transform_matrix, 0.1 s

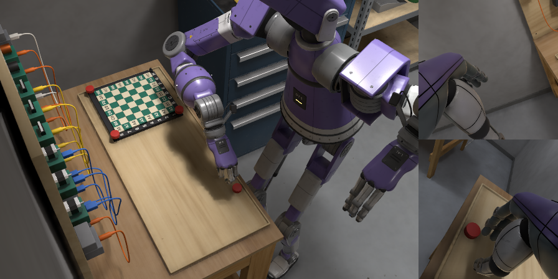R 304 -27 58, 0 0 -100, 26 97 0, 36, tips 16 21 125, 23 72 126, 6 73 125, -10 40 66. L 302 385 433, 0 0 -100, -100 0 0, 96, tips 15 12 123, 21 -106 124, 4 -106 125, -13 -107 122. Base. Camera 914 570 1260, -42 -47 -77, -76 65 2
right matrix: -0.966 0.260 0.003 0.304 0.260 0.966 0.000 -0.027 -0.003 0.001 -1.000 0.058; gripper: 0.036; thumb: 0.016 0.021 0.125; index: 0.023 0.072 0.126; middle: 0.006 0.073 0.125; ring: -0.010 0.040 0.066
left matrix: 0.000 -1.000 -0.002 0.302 -1.000 0.000 0.000 0.385 0.000 0.002 -1.000 0.433; gripper: 0.096; thumb: 0.015 0.012 0.123; index: 0.021 -0.106 0.124; middle: 0.004 -0.106 0.125; ring: -0.013 -0.107 0.122
base: 0.000 0.000 0.000

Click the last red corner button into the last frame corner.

right matrix: -0.983 0.184 0.003 0.295 0.184 0.983 0.000 0.010 -0.003 0.001 -1.000 0.053; thumb: 0.015 0.021 0.125; middle: 0.006 0.073 0.126; ring: -0.010 0.040 0.065
left matrix: 0.000 -1.000 -0.002 0.302 -1.000 0.000 -0.001 0.385 0.001 0.002 -1.000 0.433
